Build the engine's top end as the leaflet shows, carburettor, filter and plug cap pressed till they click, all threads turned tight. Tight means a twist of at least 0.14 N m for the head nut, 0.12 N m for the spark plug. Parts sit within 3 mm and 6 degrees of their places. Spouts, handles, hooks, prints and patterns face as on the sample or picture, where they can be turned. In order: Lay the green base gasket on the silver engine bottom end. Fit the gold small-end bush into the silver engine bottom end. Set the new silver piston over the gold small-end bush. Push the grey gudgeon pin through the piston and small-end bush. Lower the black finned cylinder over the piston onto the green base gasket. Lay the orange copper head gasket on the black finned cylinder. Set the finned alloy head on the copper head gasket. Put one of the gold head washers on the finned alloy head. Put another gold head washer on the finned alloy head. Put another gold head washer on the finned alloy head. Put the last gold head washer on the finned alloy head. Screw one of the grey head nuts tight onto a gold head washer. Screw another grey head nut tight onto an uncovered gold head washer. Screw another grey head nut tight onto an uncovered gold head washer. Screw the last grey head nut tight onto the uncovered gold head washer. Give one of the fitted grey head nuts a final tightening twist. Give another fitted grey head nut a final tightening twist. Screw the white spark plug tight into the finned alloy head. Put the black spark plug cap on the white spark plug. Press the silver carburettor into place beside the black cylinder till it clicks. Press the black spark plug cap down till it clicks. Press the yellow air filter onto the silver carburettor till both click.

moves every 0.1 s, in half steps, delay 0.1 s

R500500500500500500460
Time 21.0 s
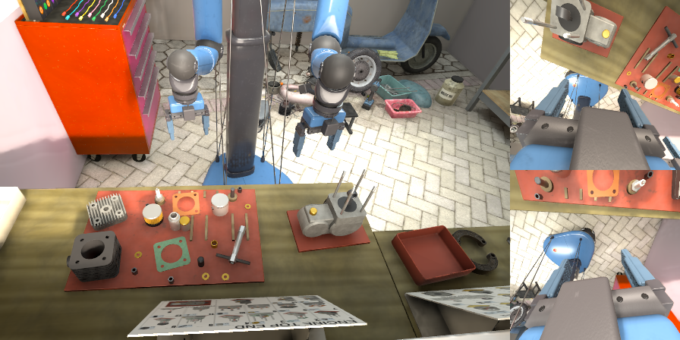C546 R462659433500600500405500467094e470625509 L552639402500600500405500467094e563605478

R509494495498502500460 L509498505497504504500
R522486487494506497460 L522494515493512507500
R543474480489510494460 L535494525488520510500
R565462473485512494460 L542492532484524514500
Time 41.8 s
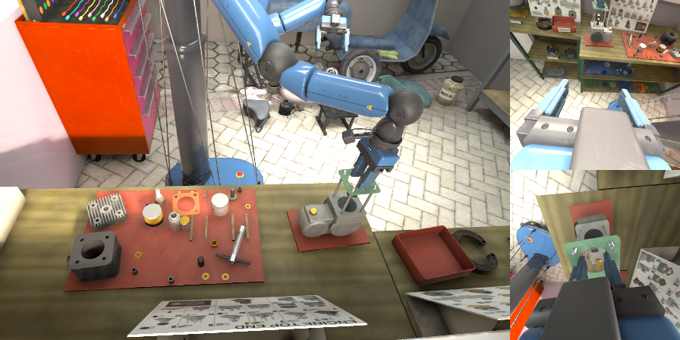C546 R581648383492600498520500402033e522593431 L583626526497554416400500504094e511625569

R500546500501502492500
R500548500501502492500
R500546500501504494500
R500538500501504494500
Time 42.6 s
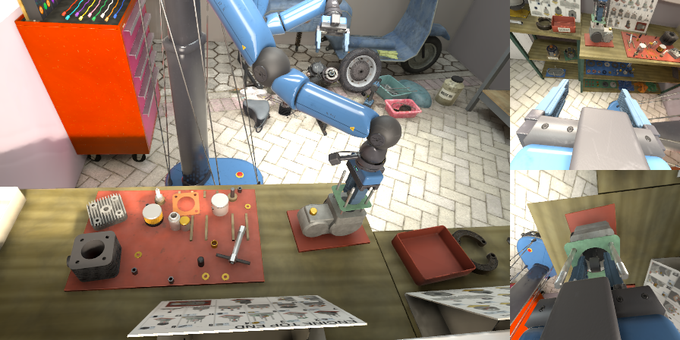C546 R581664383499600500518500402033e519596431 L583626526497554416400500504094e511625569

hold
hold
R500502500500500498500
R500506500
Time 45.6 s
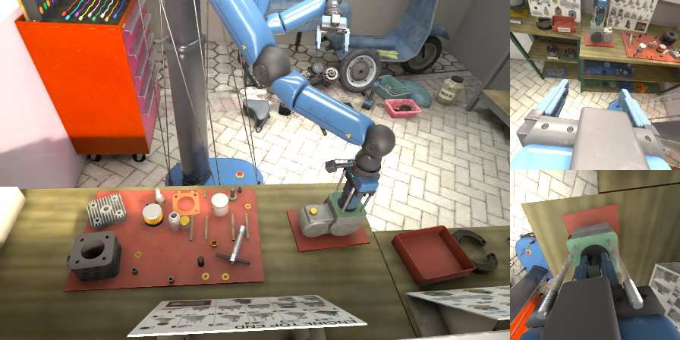C546 R581669383501600500518500402025e519596431 L583626526497554416400500504094e511625569

R500450502
R500444500
R500440500
R500436500
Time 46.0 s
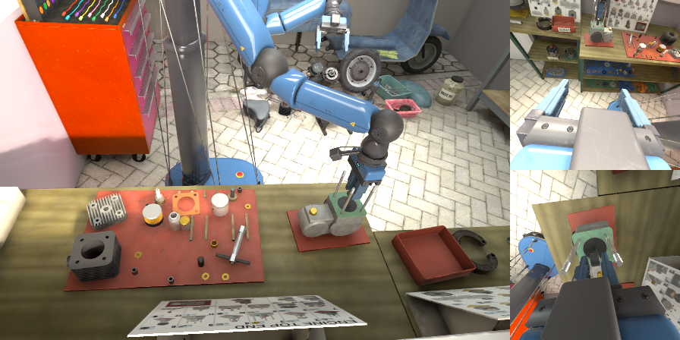C546 R581658383501600500518500402025e518597432 L583626526497554416400500504094e511625569

R500436500
R498436500
R492438497500504500500
R481444491500510500500
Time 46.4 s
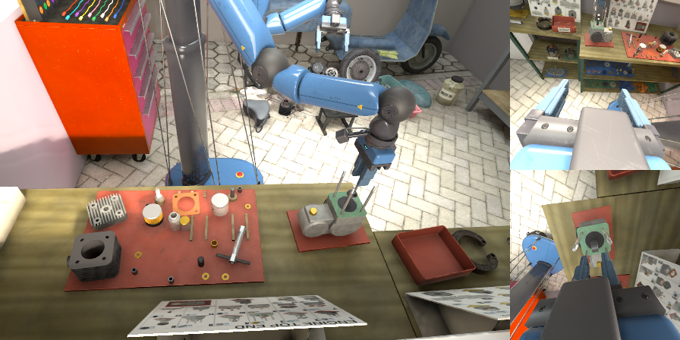C546 R581643383501600500517500401025e518597431 L583626526497554416400500504094e511625569

R452468481502524500500
R427496471502536500506
R412516465500544500500
R408528466500550502500
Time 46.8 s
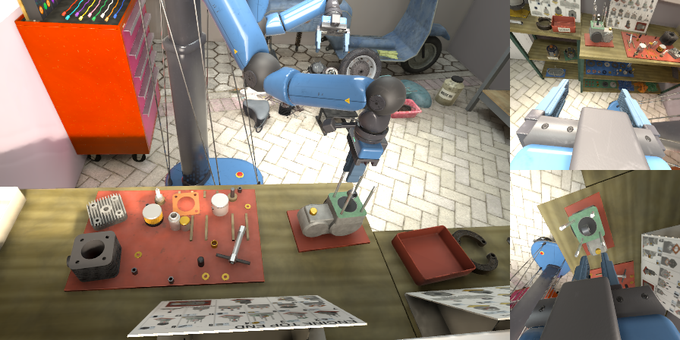C546 R569638378501600500496500400025e513600430 L583626526497554416400500504094e511625569

R408538468502550502500
R409546473502548500500
R411550475500550500500
R410550477500550502500
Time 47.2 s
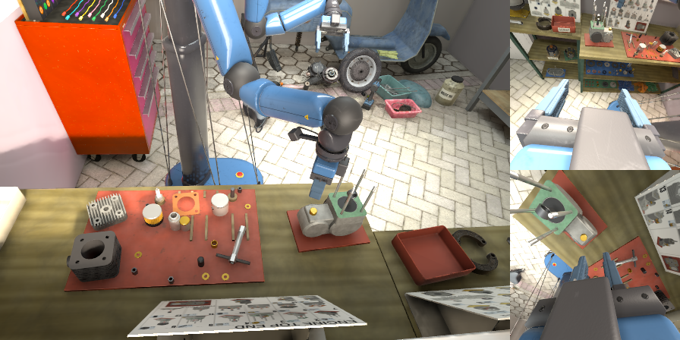C546 R549647371501600501458501409031e501607430 L583626526497554416400500504094e511625569

R412550479500550502500
R412552481500552500500
R410552481500554500500
R410552483500554502500
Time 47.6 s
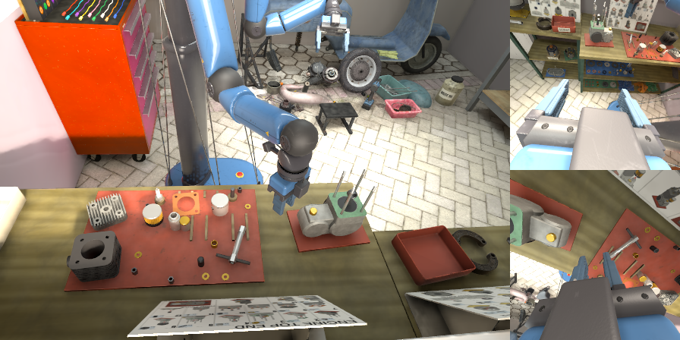C546 R529659366501600501426501433031e489613433 L583626526497554416400500504094e511625569

R411554487500554502500
R415554488500554500500
R419552488500552500500
R425548491500548502500
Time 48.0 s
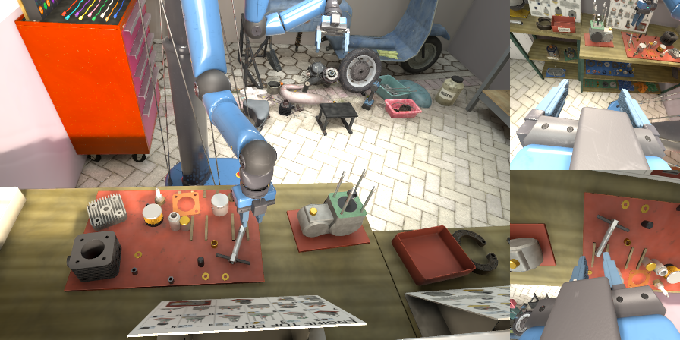C546 R509671363501600501405501469031e480617436 L583626526497554416400500504094e511625569

R432542492498544502500
R438540495500540500500
R448534496500534500500
R456530496500530502500
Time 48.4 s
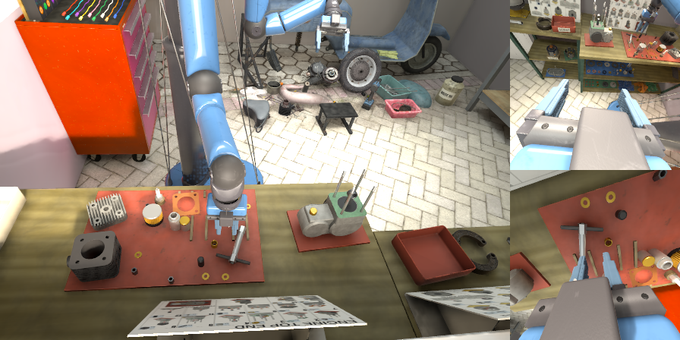C546 R494681361501600501400501502031e475618438 L583626526497554416400500504094e511625569

R464526497500524502500
R474522498500518500500
R488518500
R496514501
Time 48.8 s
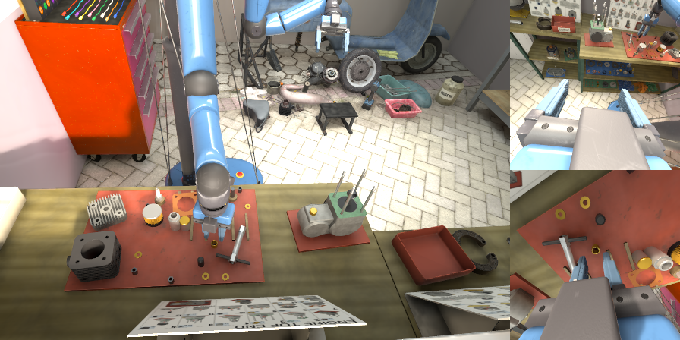C546 R487687361500600501402500519031e472619438 L583626526497554416400500504094e511625569

hold
R500502500
hold
hold
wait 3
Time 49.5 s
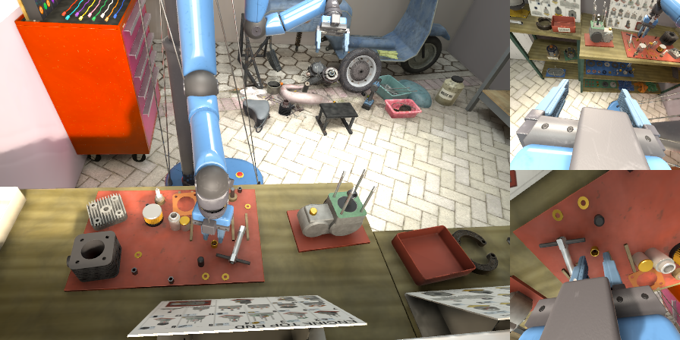C546 R487688361500600501402500519031e472619438 L583626526497554416400500504094e511625569

R500514500
R500528500498502500500
R500530500
R500524500
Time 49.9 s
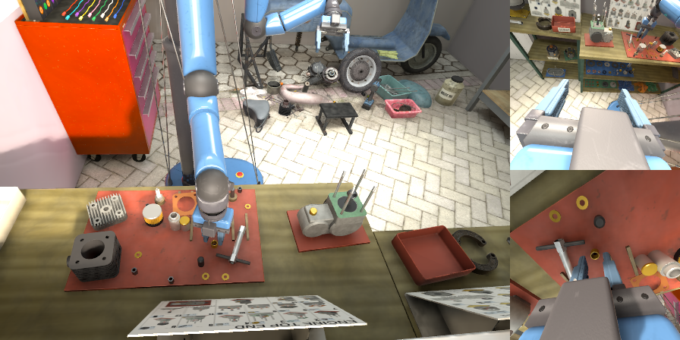C546 R487692361500600500402500519031e472618438 L583626526497554416400500504094e511625569

R500520500
R500516500
R500508498
R500502500
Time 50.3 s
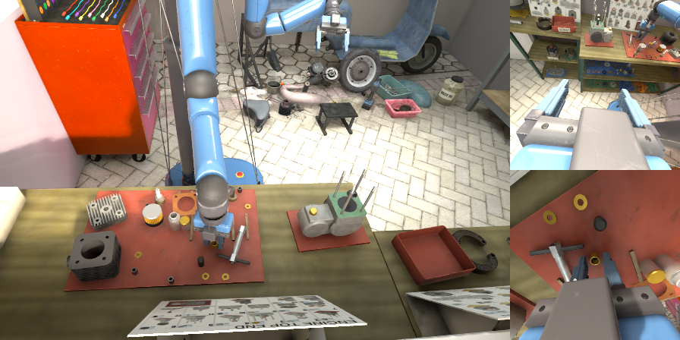C546 R487696360500600500402500520031e472618437 L583626526497554416400500504094e511625569

hold
hold
R500500500500500500469
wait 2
R500498500
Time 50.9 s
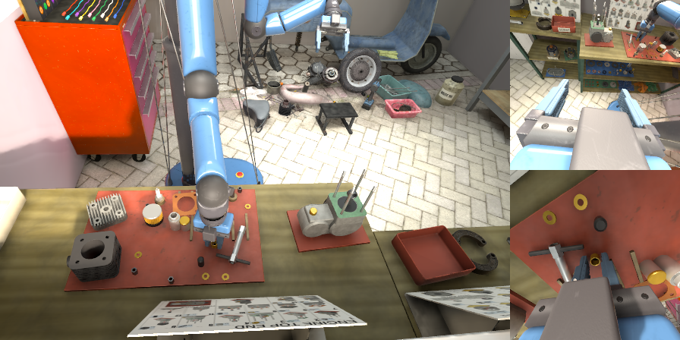C546 R487697360500600500402500519019e472618437 L583626526497554416400500504094e511625569

hold
hold
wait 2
R500482500
R504466503498498500500
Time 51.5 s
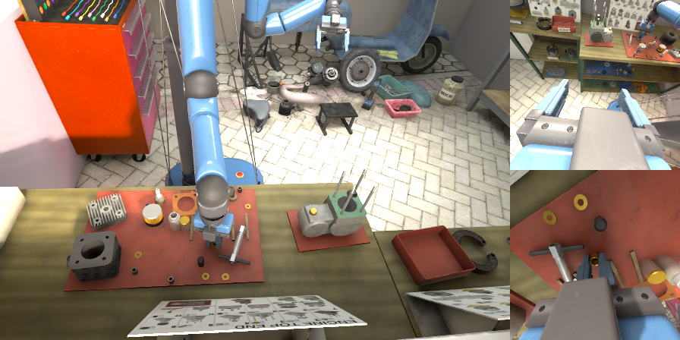C546 R487696361500600500402500519017e472618437 L583626526497554416400500504094e511625569

R520462515490496499500
R538464532480496497500
R552470544472494496500
R558478549466492495500
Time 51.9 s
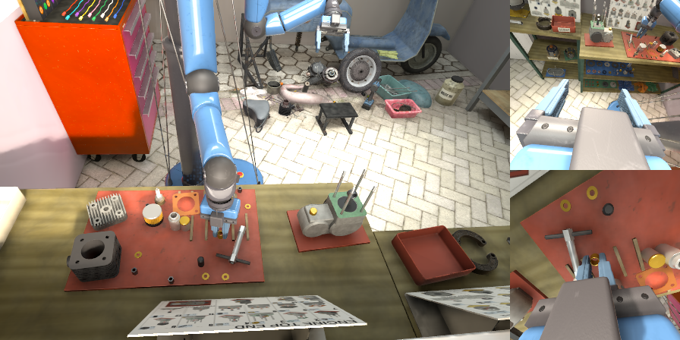C546 R493688365502599489401504517017e472621446 L583626526497554416400500504094e511625569

R560482547464492495500
R558482545464492495500
R557480541466492497500
R555480536466492497500
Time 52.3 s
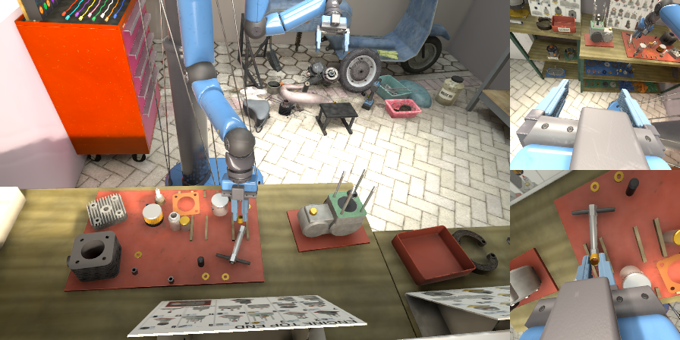C546 R506683375506593463401510509017e468625467 L583626526497554416400500504094e511625569

R556480532464492497500
R556480530464492497500
R558478529466494497500
R559478527466494499500
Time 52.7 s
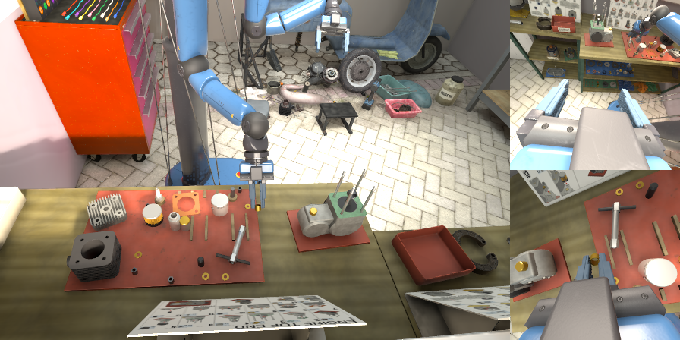C546 R519679383510579440401513500017e461625477 L583626526497554416400500504094e511625569

R561478525464494499500
R563478523464494499500
R568478522465494501500
R570476522465496501500
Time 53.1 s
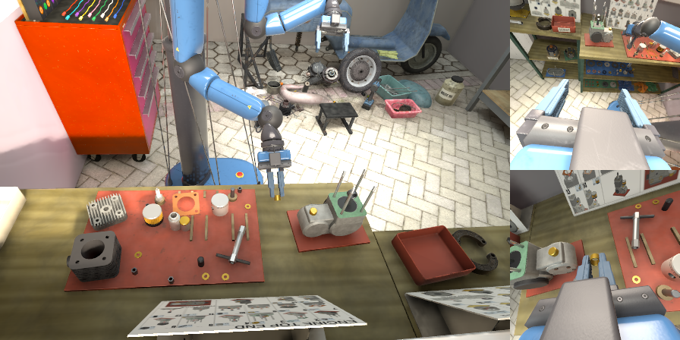C546 R533674388514560421401512492017e458625477 L583626526497554416400500504094e511625569

R572476523465496501500
R576476521464496501500
R582474520464496501500
R586474523465496501500
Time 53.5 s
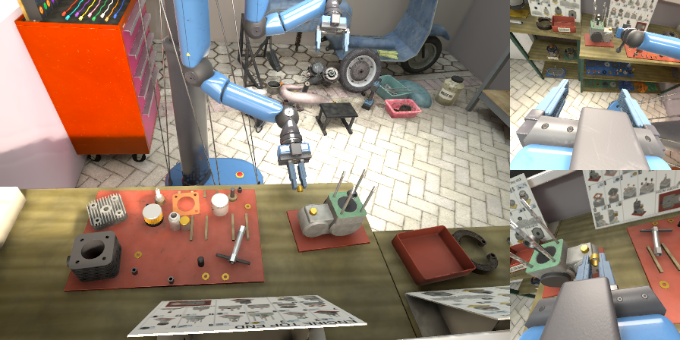C546 R549669394516536408401508486017e465625472 L583626526497554416400500504094e511625569

R587476525467498501500
R587476525467498501500
R579478524471498502500
R566482522475500502500
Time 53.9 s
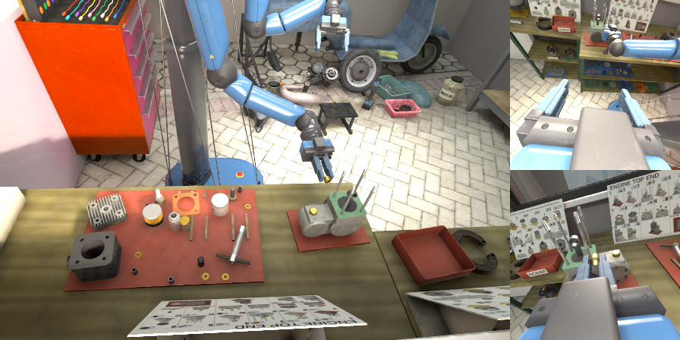C546 R569663399517511402402503483017e484623469 L583626526497554416400500504094e511625569

R546486503482500501500
R531492482490500501500
R516498476
R505500480
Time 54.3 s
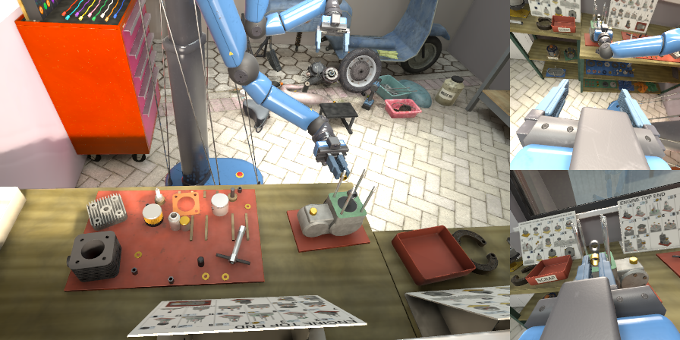C546 R579660399517499401401500483017e501618467 L583626526497554416400500504094e511625569

R498500488
hold
R500500502
hold
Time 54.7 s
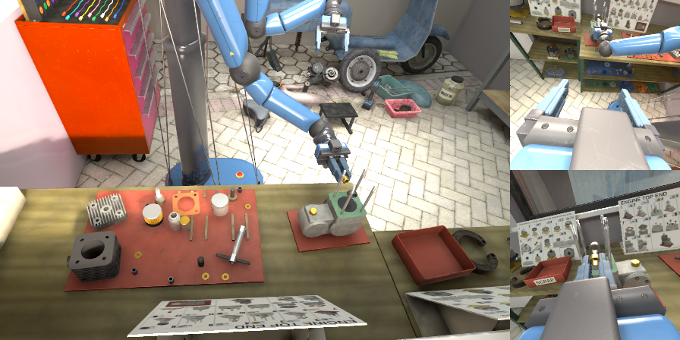C546 R579660396517500401401500483017e502617466 L583626526497554416400500504094e511625569

hold
hold
hold
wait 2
R502500484
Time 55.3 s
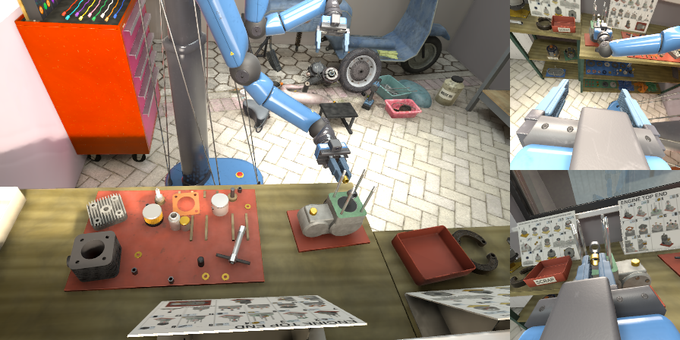C546 R579661397517500401401500483017e502617466 L583626526497554416400500504094e511625569

R504500470
R505500466500498500500
R505500468
R504500474
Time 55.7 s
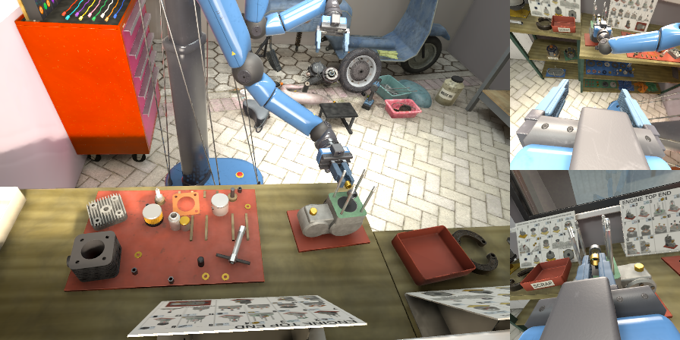C546 R580661391518500402402500482017e504616463 L583626526497554416400500504094e511625569

R503498482
R502498486
R501500490
R501500490
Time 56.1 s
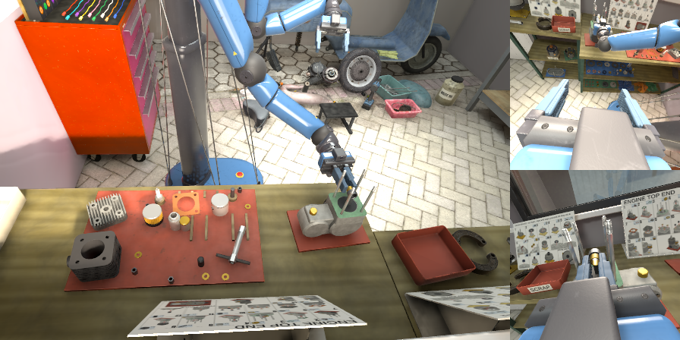C546 R580661387518500402402500482017e506615461 L583626526497554416400500504094e511625569

R501500490
hold
hold
R500498500
hold
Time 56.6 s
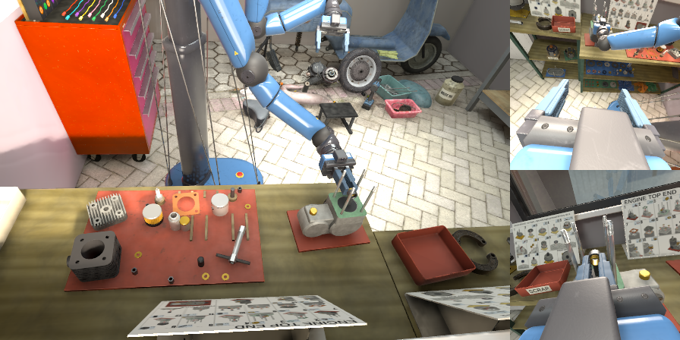C546 R581661385518500402402500482017e507614460 L583626526497554416400500504094e511625569

hold
hold
R500500502
R499500504
hold
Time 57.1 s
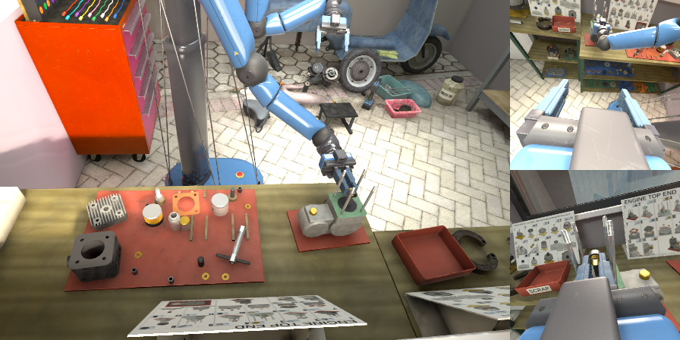C546 R581661385518500402402500482017e507614460 L583626526497554416400500504094e511625569

hold
hold
hold
R500498500500500500510
R500498500500500500507
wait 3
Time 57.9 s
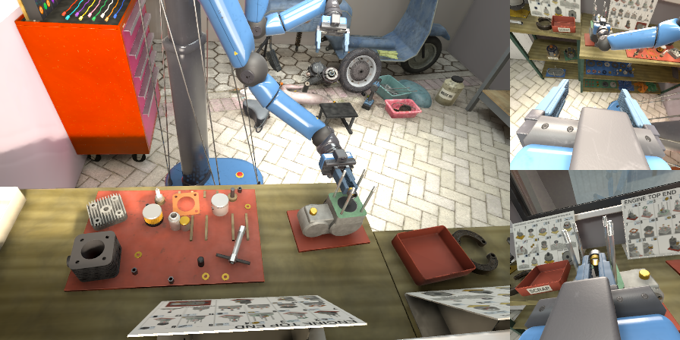C546 R581660386518500402402500482017e507614461 L583626526497554416400500504094e511625569

hold
hold
hold
R495498518
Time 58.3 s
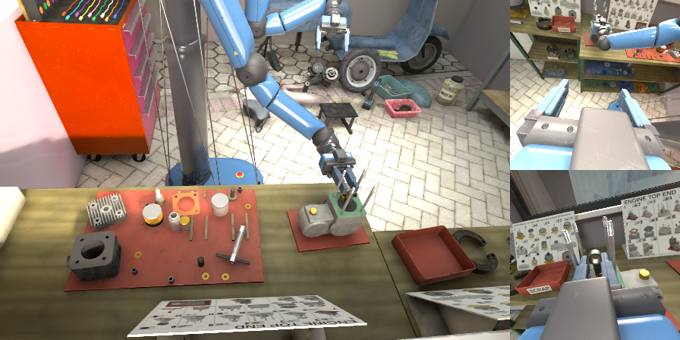C546 R581660386518500402402500482024e507614461 L583626526497554416400500504094e511625569

R493498535
R491496545502500502500
R491492545505500509500
R494496529518500527500
